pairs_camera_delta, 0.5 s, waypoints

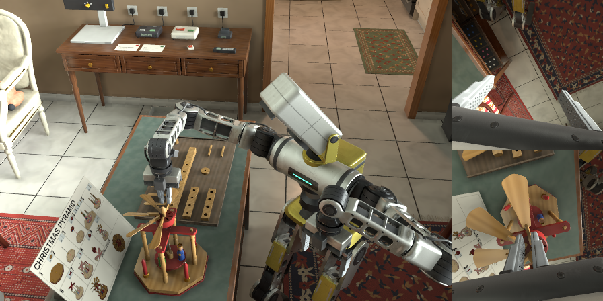R -199 160 1469, 2 80 60, 99 7 -13, 13. L 257 287 1188, 2 80 60, 69 43 -59, 110. Base. Camera 2097, -2 -80 -60

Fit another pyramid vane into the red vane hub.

R: position x=-50 y=-49 z=+93 rotation rx=+1.7 ry=+21.4 rz=+15.5 | L: position x=+0 y=+0 z=+0 | base forward=+0 left=+0 turn_left=+0.0
